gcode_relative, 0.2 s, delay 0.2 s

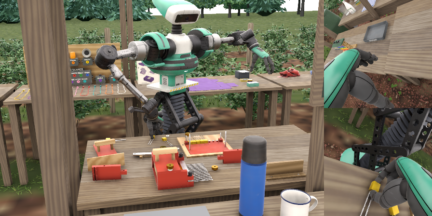R 150 -353 857, 0 0 -100, -57 82 0, 8, tips 15 31 124, 15 63 125, 7 45 63, -10 42 56, -22 42 51. L 440 231 1153, 0 0 -100, -100 0 0, 96, tips 15 12 123, 21 -106 124, 4 -106 125, -13 -107 122, -28 -104 102. Base. Camera 1408 -1510 1505, -69 67 -28, 71 71 -3

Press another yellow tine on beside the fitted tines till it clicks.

T1 G91 G1 X16.2 Y8.3 Z18.3 A0.0 B0.1 C-9.6 S0.0
